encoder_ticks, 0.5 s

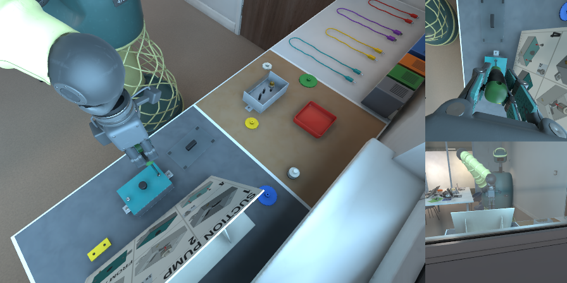R joints 151 36 13 104 -46 -59 -46, 712 -388 219, 0 -1 -100, 93 -38 1, 31. Torso joints 531. Camera 960 -454 645, -28 37 -89, 80 60 -1
3769,2453,2194,3231,1526,1378,1529,31,531

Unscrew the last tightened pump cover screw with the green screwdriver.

3723,2563,2319,3233,1409,1290,911,21,530
